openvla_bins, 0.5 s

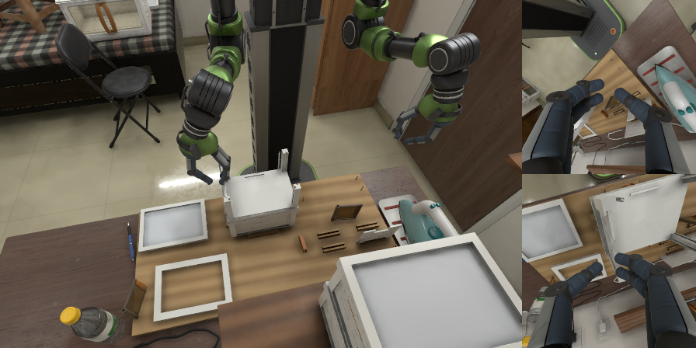R -118 10 725, 23 71 66, 97 -20 -13, 17, tips 0 -18 145, 12 16 146, -12 16 147. L 403 -106 791, -30 48 82, 73 67 -12, 15, tips 0 16 146, 12 -15 146, -12 -15 146. Base. Camera 842, -1 -60 -80

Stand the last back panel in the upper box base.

95 132 112 109 184 163 35 128 128 128 128 128 128 128 128 128 111 214 108 99 186 147 30 128 128 128 128 128 128 128 128 128 128 128 128
